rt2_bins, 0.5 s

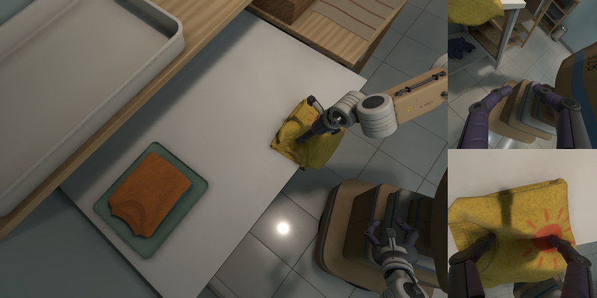R 533 -120 20, 18 -16 -97, -55 -84 3, 93, tips 0 -54 146, 0 55 147. L 278 99 49, -6 -76 -65, -83 -32 46, 34, tips 0 26 146, 0 -25 147. Base. Camera 623 303 826, 18 -31 -93, -93 -35 -6

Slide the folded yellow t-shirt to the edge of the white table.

0 128 129 131 130 127 128 65 128 127 128 128 128 128 128 128 128 128 128 128 187 128 128 128 128 128 128 128 128 128
